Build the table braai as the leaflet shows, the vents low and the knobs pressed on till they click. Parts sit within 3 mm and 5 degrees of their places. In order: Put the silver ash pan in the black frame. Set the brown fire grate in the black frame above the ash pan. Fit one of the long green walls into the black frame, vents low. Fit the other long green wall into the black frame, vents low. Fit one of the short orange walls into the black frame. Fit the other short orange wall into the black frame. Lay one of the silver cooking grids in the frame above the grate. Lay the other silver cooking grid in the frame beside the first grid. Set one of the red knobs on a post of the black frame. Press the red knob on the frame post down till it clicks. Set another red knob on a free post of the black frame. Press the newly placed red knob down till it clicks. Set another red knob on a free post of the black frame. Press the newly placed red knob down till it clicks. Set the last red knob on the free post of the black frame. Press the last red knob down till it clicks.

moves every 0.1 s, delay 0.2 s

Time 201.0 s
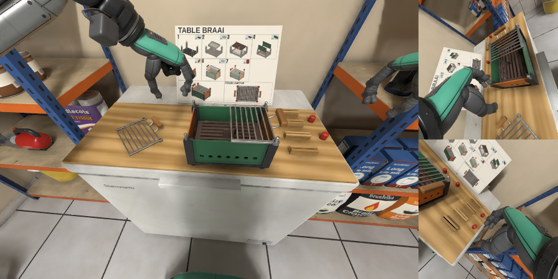C545 R594548329500600500485500599037t515521624i524573625m506572625r490541565l479539559e626526229 L476545346488598515408495460049t515485624i524421625m506422625r490460566l479461560e393529289 E505536

L500495504499482506500e511486508
L499495504499482506500
L499495504499482507500
L499495505499482507500
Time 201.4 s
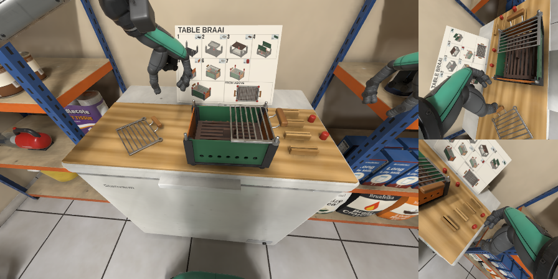C545 R594548329500600500485500599037t515521624i524573625m506572625r490541565l479539559e626526229 L475543348476597508423486438049t515485624i524421625m506422625r490460566l479461560e398524292 E505536

L499494505499482507500
L499494505499483507500
L499495504499483507500
L499496504499482506500
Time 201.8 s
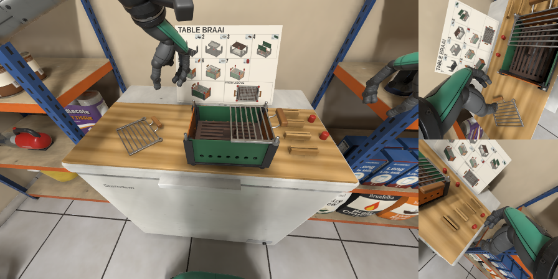C545 R594548329500600500485500599037t515521624i524573625m506572625r490541565l479539559e626526229 L474541349465594498444478420049t515485624i524421625m506422625r490460566l479461560e404519296 E505536

L499495505499482506500
L499495505499482507500e517483504
L498496506498482506500e517477502
L497497506497482505500e517476499
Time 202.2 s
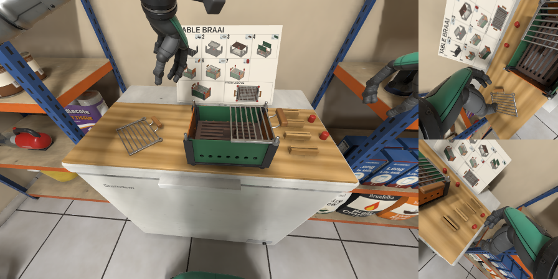C545 R594548329500600500485500599037t515521624i524573625m506572625r490541565l479539559e626526229 L473539351459590486469472409049t515485624i524421625m506422625r490460566l479461560e412516300 E505536

L497499506496483504500e518479500
L497500507496483504500e520478499
L497501508495482504500e523482500
L496499508495482503500e523484500
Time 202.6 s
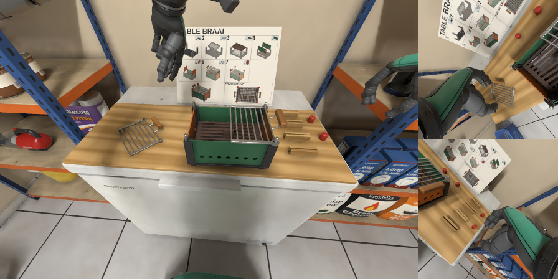C545 R594549329500600500485500599037t515521624i524573625m506572625r490541565l479539559e626526229 L472538353458586471496466406049t515485624i524421625m506422625r490460566l479461560e420506300 E505536

L496500507495482503500e523486499
L496499507495482503500e524488498
L496500506495482502500e526492501
L496501507495482502500e526497501
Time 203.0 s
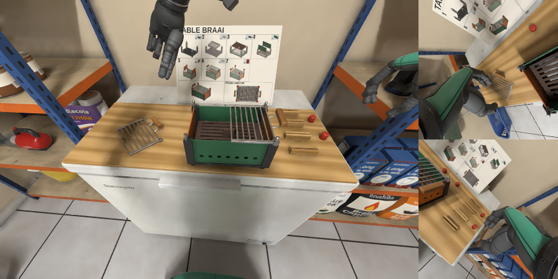C545 R594548329500600500485500599037t515521624i524573625m506572625r490541565l479539559e626526229 L471538356465581453524459412049t515485624i524421625m506422625r490460566l479461560e430499300 E505536

L496501506495484501500e522502503
L496502504496486501500
L497505500497490501500
L498507498498494501500
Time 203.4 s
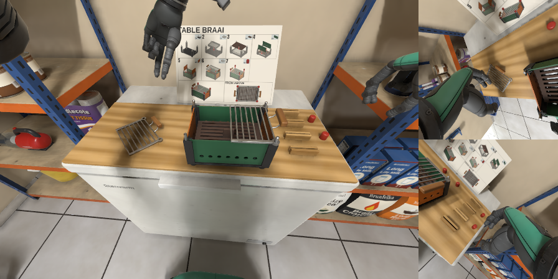C545 R594548329500600500485500599037t515521624i524573625m506572625r490541565l479539559e626526229 L470538358477576440545454424049t515485624i524421625m506422625r490460566l479461560e440498300 E505536

L499506497
L499504497
L500502498
hold
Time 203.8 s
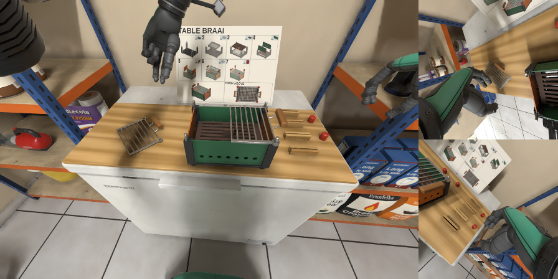C545 R594549329500600500485500599037t515521624i524573625m506572625r490541565l479539559e626526229 L469541357481575436552452429049t515485624i524421625m506422625r490460566l479461560e442500302 E505536

hold
hold
L499501500501502499500
L497503501502505497500
L495507502503509495500
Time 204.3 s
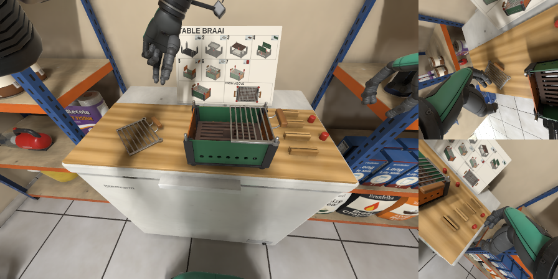C545 R594549329500600500485500599037t515521624i524573625m506572625r490541565l479539559e626526229 L469542357481575436552452429049t515485624i524421625m506422625r490460566l479461560e441500302 E505536

L493510503504513494500
L493512503504515492500
L492513503505516491500
L492514503505517491500e469501492
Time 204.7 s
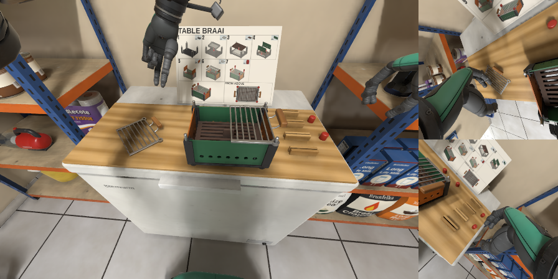C545 R594549329500600500485500599037t515521624i524573625m506572625r490541565l479539559e626526229 L467545358478578442539453421049t515485624i524421625m506422625r490460566l479461560e434499301 E505536

L492514503505518491500
L492514503505517492500
L491513504506517491500
L491513504506517491500
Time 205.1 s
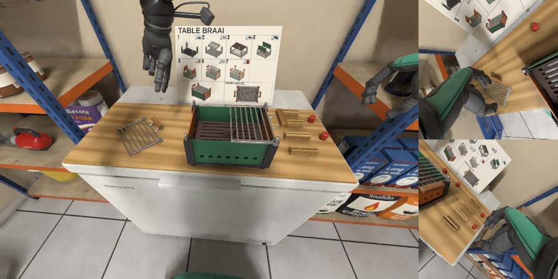C545 R594549329500600500485500599037t515521624i524573625m506572625r490541565l479539559e626526229 L464551360475585454512455411049t515485624i524421625m506422625r490460566l479461560e421500298 E505536

L491514503505517491500
L491514503505517491500
L491514503505517491500
L491514503505517492500e479512490
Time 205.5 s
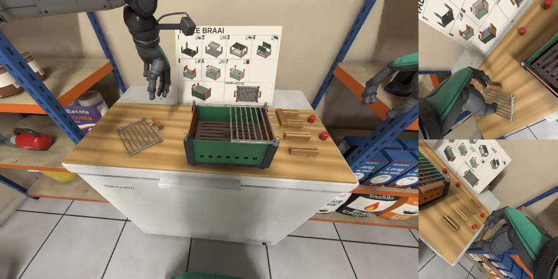C545 R594548329500600500485500599037t515521624i524573625m506572625r490541565l479539559e626526229 L460557362476591467483463409049t515485624i524421625m506422625r490460566l479461560e409505295 E505536

L491514504505517492500
L490514504505517491500
L490514503505517491500
L490514504505517491500
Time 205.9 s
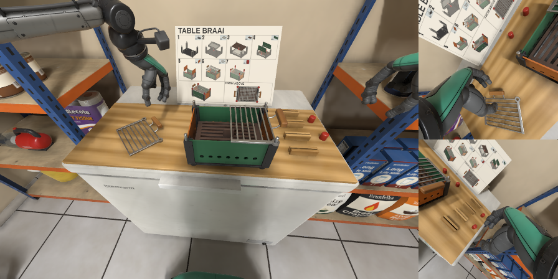C545 R594548329500600500485500599037t515521624i524573625m506572625r490541565l479539559e626526229 L457563365480596480456473414049t515485624i524421625m506422625r490460566l479461560e399511290 E505536

L491514504505517491500
L491515503505516491500
L492515503505515492500
L493514503504512494500
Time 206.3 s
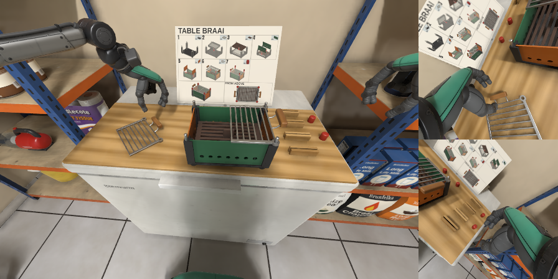C545 R594549329500600500485500599037t515521624i524573625m506572625r490541565l479539559e626526229 L453569367489599491433486427049t515485624i524421625m506422625r490460566l479461560e392518286 E505536

L495513502502508496500
L498510501
L500507500
hold
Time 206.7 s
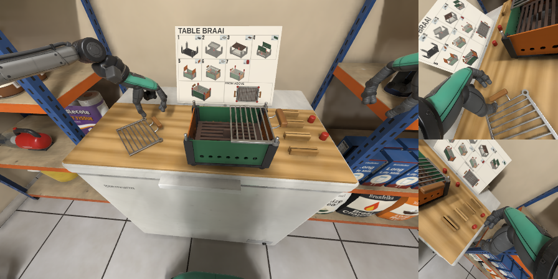C545 R594548329500600500485500599037t515521624i524573625m506572625r490541565l479539559e626526229 L450576368497600498420496440049t515485624i524421625m506422625r490460566l479461560e390524284 E505536

hold
hold
L500504500t500495500i500505500m500505500
L500510500e500500500
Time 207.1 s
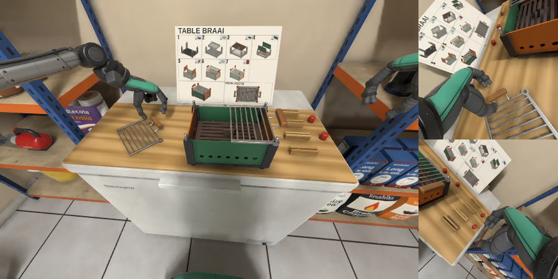C545 R594549329500600500485500599037t515521624i524573625m506572625r490541565l479539559e626526229 L450578369497600498420497440049t515485624i524421625m506422625r490460566l479461560e389525284 E505536

L501517500t500495500i500505500m500505500e501500501
L501520500501500500500t500496500i500505500m500505500e501504502
L500517500t500497500i500505500m500505500
L500511499t500496500i500506500m500505500
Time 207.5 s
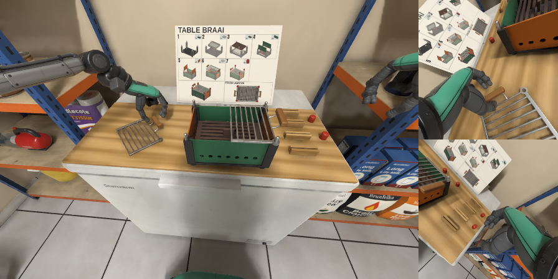C545 R594548329500600500485500599037t515521624i524573625m506572625r490541565l479539559e626526229 L451583369497600498420496440038t515480624i524427625m506427625r490460566l479461560e390525285 E505536

L500504500t500496500i500506500m500505500
L500501500t500496500i500506500m500505500
Lt500496500i500506500m500505500
Lt500496500i500506500m500505500
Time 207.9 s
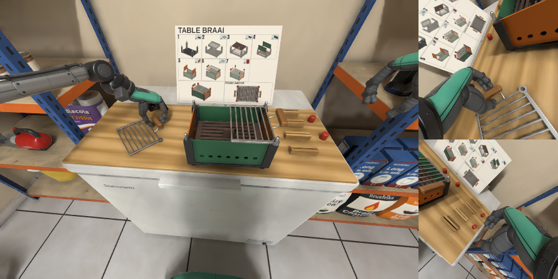C545 R594548329500600500485500599037t515521624i524573625m506572625r490541565l479539559e626526229 L451587369497600498420497440027t515476624i524434626m506434625r490460566l479461560e390527285 E505536

Lt500496500i500506500m500505500
Lt500496500i500506500m500505500
Lt500496500i499501500m500505500
Lt500498500m500505500
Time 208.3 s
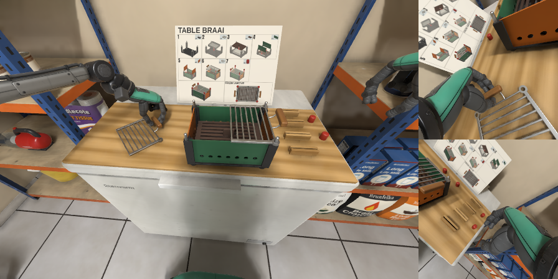C545 R594548329500600500485500599037t515521624i524573625m506572625r490541565l479539559e626526229 L451587369497600498420497440016t515471624i524441626m506440625r490460566l479461560e390527285 E505536

Li499503499m500501499
Lt502475491i498515495m500511494r500500499l500500499
Lt506455475i495525488m499521486r500500497l500500497
Lt510444459i493531482m498528481
Lt509445460r500500497l501500497
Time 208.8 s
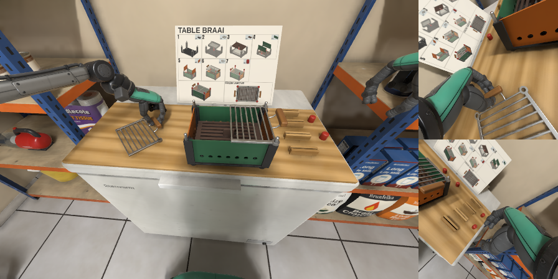C545 R594548329500600500485500599037t515521624i524573625m506572625r490541565l479539559e626526229 L451587369497600498420497440011t516469624i524444626m507443625r490460566l479461559e390527285 E505536

L500497500i492532482m498528481r500500497l501499498
L500493499500499501500i492532481l501499498
L501488499500496501500t510446460r500500497l500500498
L502485498500493500500l500500498
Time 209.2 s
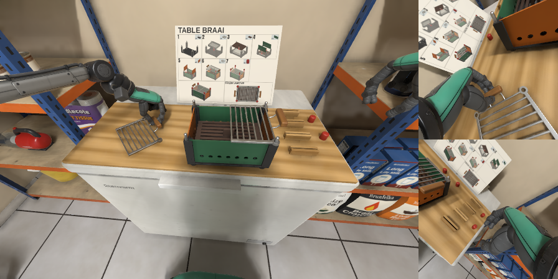C545 R594548329500600500485500599037t515521624i524573625m506572625r490541565l479539559e626526229 L451586369497600498420497440009t515468624i524444626m506444625r490460562l479460556e390527285 E505536

L503482497500488500500r500499497l500500498
L504480496500484500500
L505480496500482501500r500499498l500499498
L505482496499481501500
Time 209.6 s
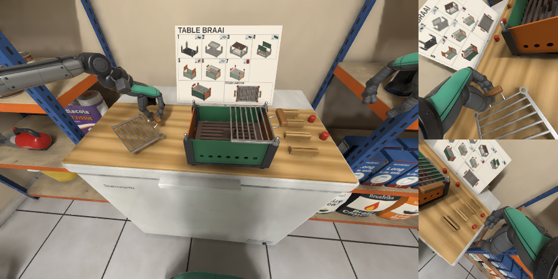C545 R594548329500600500485500599037t515521624i524573625m506572625r490541565l479539559e626526229 L451580368498600498429497430009t515468624i524444626m506444625r490460558l479460553e389524283 E505536

L505482496499480500500
L505481495500480500500r500499499l500499499
L505481495500481500500e501488499
L505481495500481500500e504486500
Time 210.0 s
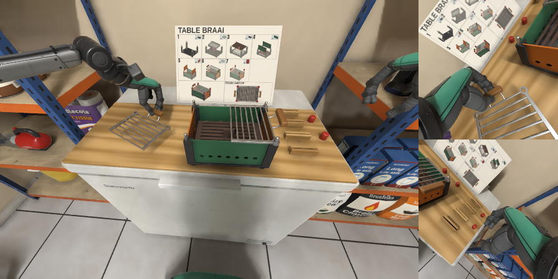C545 R594548329500600500485500599037t515521624i524573625m506572625r490541565l479539559e626526229 L453572366498600497452497413009t516468624i524444626m506444625r490459557l478459552e388520281 E505536

L505481495500480501500r499498499
L505482495499480501500
L505481496499481500500
L504482496500481500500
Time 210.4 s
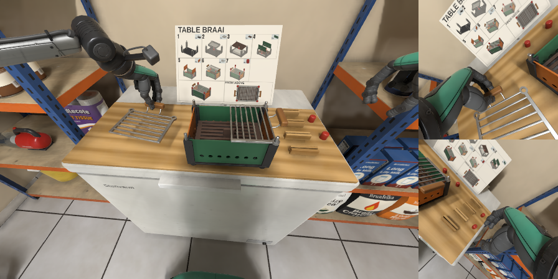C545 R594548329500600500485500599037t515521624i524573625m506572625r490541565l479539559e626526229 L455564364499600498479497402009t516468624i524444626m506444625r490457556l478458551e389515281 E505536

L505481495500481500500
L505481495499480500500
L505481495499480501500e514483507
L505482496500481501500
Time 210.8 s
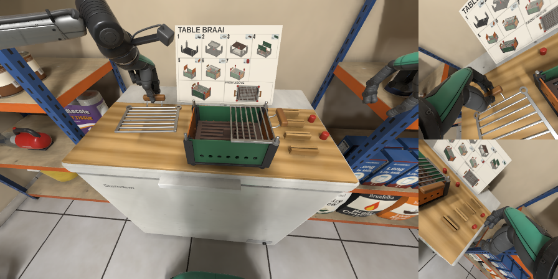C545 R594548329500600500485500599037t515521624i524573625m506572625r490541565l479539559e626526229 L458557362501600497507497400009t516468624i524444626m506444625r490457556l478458551e392511283 E505536

L505482495500481500500
L505483495499481500500
L507486493499481500500
L509490491500481500500
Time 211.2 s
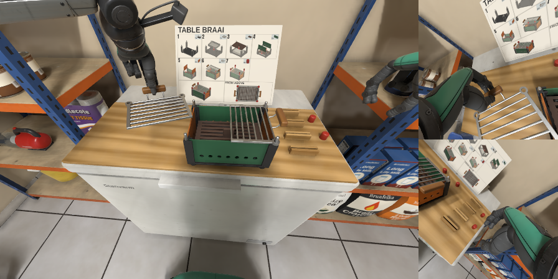C545 R594548329500600500485500599037t515521624i524573625m506572625r490541565l479539559e626526229 L460550360501600498535497407009t516468624i524444626m506444625r490457556l478458551e397505286 E505536

L512494489500481501500i492533480m498528482
L513497488500480501500e521489509
L514498487500480500500e522490509
L513499487500481500500e521493509
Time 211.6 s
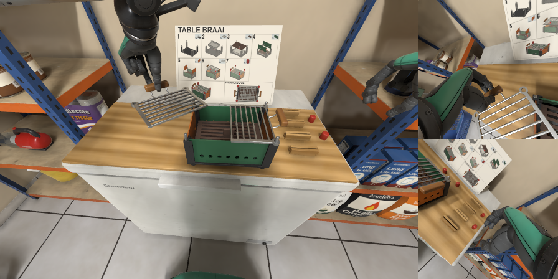C545 R594548329500600500485500599037t515521624i524573625m506572625r490541565l479539559e626526229 L464546356502600498560498420009t516468624i524444626m506444625r490457556l478458551e405501290 E505536

L514500487499481500500e521492507
L514499487499481500500e524485503
L514499487500481500500e525480499
L513498487500481500500e527478497
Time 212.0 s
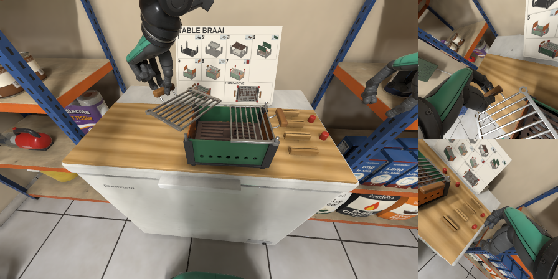C545 R594548329500600500485500599037t515521624i524573625m506572625r490541565l479539559e626526229 L470546350502600499581497441009t516468624i524444626m506444625r490457556l478458551e414497293 E505536

L513498487500481500500e526481497
L513499488500481500500e526486498
L511502489500481500500e523489498
L509505491500483500500e518495500
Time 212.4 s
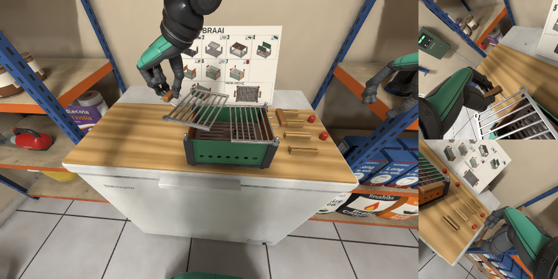C545 R594548329500600500485500599037t515521624i524573625m506572625r490541565l479539559e626526229 L476546345502600500594498466009t516468624i524444626m506444625r490457556l478458551e425489292 E505536

L506507495500487499500
L502510497500491499500
L500508499
L500506499
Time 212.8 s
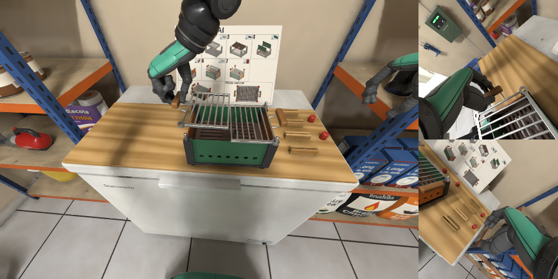C545 R594548329500600500485500599037t515521624i524573625m506572625r490541565l479539559e626526229 L479549342503600501599498488009t516468624i524444626m506444625r490457556l478458551e433486293 E505536

L500502499499500499500
hold
hold
L500499500
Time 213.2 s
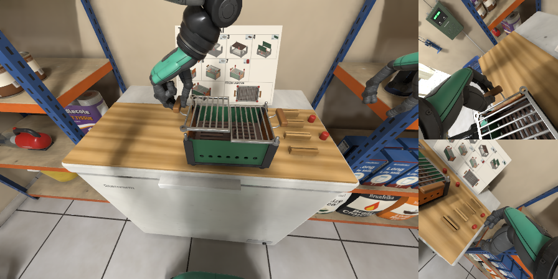C545 R594548329500600500485500599037t515521624i524573625m506572625r490541565l479539559e626526229 L479552341503600500600497491009t516468624i524444626m506444625r490457556l478458551e434488294 E505536

hold
L500499500501500500500
L500500500
L500501500502500499500
L500503499502500498500i492534479m498527482
L500503499502500498500
L500504500502500499500
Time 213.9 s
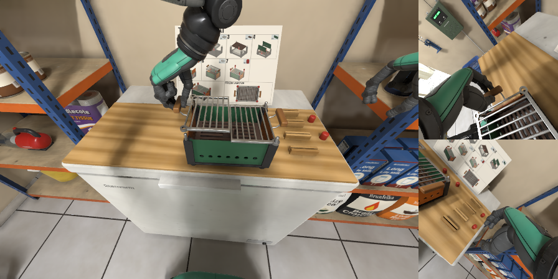C545 R594548329500600500485500599037t515521624i524573625m506572625r490541565l479539559e626526229 L479552342503600502600497491009t516468624i524444626m506444625r490457556l478458551e433488294 E505536

L500505500
L500506500
L500507499
L500508499
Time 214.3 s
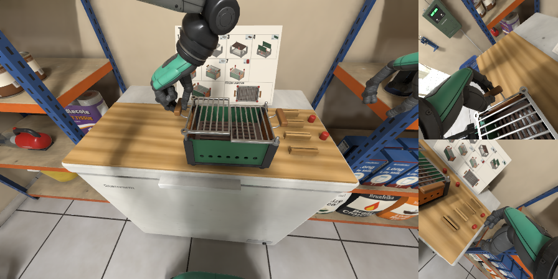C545 R594548329500600500485500599037t515521624i524573625m506572625r490541565l479539559e626526229 L479554342504600504599496491009t516468624i524444626m506444625r490457556l478458551e433488294 E505536

L500509500
L500509500
L500506500
L500503500
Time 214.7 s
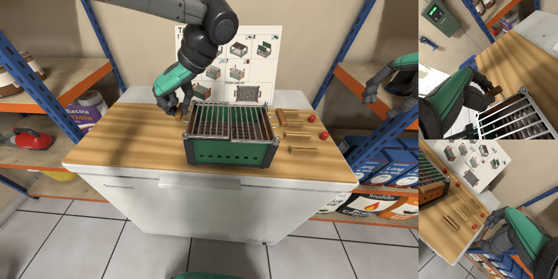C545 R594548329500600500485500599037t515521624i524573625m506572625r490541565l479539559e626526229 L479558342504600504599496491009t516468624i524444626m506444625r490457556l478458551e433489295 E505536

L500501499
hold
hold
hold
